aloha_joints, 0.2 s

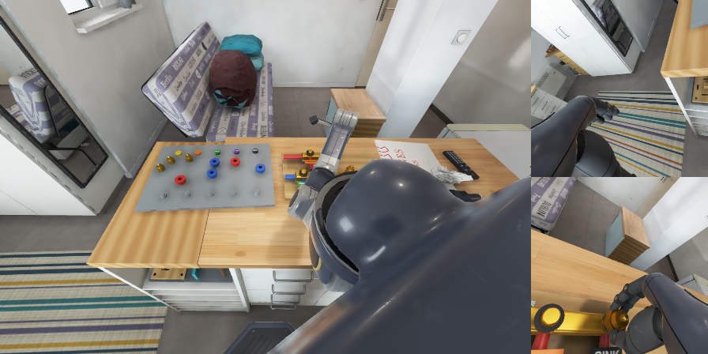R joints 48 46 26 64 -17 -69 -3, 363 -729 986, 0 0 -100, 36 -93 0, 20, tips 9 29 124, 24 63 125, 7 66 126, -10 41 57, -22 41 51. L joints 89 54 -77 120 50 -82 18, 422 329 1065, 0 0 -100, -100 0 0, 96, tips 15 12 123, 21 -106 124, 4 -106 125, -13 -107 122, -28 -104 102. Torso joints 690. Base. Head -45 48. Camera 90 -56 1550, 47 -47 -74, -71 -71 0
[1.557, 0.939, -1.347, 2.092, 0.873, -1.423, 0.308, 1.00, 0.015, 0.012, 0.123, 0.021, -0.106, 0.124, 0.004, -0.106, 0.125, -0.013, -0.107, 0.122, -0.028, -0.104, 0.102, 0.840, 0.810, 0.446, 1.115, -0.293, -1.208, -0.053, 0.21, 0.009, 0.029, 0.124, 0.024, 0.063, 0.125, 0.007, 0.066, 0.126, -0.010, 0.041, 0.057, -0.022, 0.041, 0.051, 0.690, 0.000, 0.000, 0.000, -0.784, 0.837]

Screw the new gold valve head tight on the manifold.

[1.561, 0.938, -1.348, 2.095, 0.873, -1.423, 0.307, 1.00, 0.015, 0.012, 0.123, 0.021, -0.106, 0.124, 0.004, -0.106, 0.125, -0.013, -0.107, 0.122, -0.028, -0.104, 0.102, 0.802, 0.821, 0.444, 1.100, -0.446, -1.214, 0.181, 0.06, 0.021, 0.063, 0.110, 0.021, 0.049, 0.120, 0.006, 0.048, 0.118, -0.011, 0.042, 0.056, -0.021, 0.042, 0.051, 0.690, 0.000, 0.000, 0.000, -0.783, 0.837]
